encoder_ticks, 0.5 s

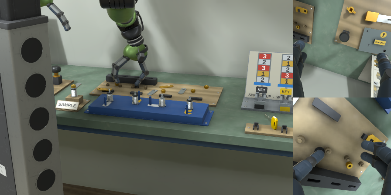R joints -40 7 65 -22 -65 -105, 385 38 28, -28 15 -95, -84 43 32, 65, tips 0 -41 141, 12 41 142, -12 41 142. L joints 14 -30 130 -31 -110 -77, 244 297 215, 8 -12 -99, -57 81 -15, 126, tips 0 75 145, 12 -74 147, -12 -74 147. Torso joints 833. Base. Camera -737 -1037 552, 70 62 -35, 65 -76 -1
1596,2131,2792,1802,1303,850,65,0,-41,141,12,41,142,-12,41,142,2204,1709,3528,1692,800,1170,126,0,75,145,12,-74,147,-12,-74,147,833,0,0,2048

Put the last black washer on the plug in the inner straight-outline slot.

1616,2094,2837,1811,1299,825,67,0,-43,142,12,41,143,-12,41,142,2205,1709,3528,1692,799,1169,126,0,75,145,12,-74,147,-12,-74,147,833,0,0,2048
